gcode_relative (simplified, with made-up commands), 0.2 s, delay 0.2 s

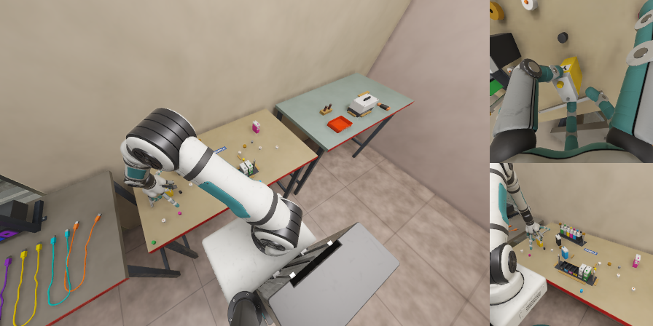R 549 310 75, 21 -8 -97, 2 100 -7, 51, tips 0 -33 146, 111 -36 130, 19 27 145, -20 28 146, -110 -36 131. Base. Camera 4 150 861, 49 -31 -82, -53 -85 0

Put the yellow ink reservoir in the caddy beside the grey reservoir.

G91 G1 X0.0 Y0.0 Z0.0 A0.0 B0.0 C0.0 S28.3
M100 (index) -3.9 1.3 2.7
M100 (middle) -0.5 -0.9 -0.3
M100 (ring) 0.9 -2.4 -1.1
M100 (little) 3.6 1.2 2.5
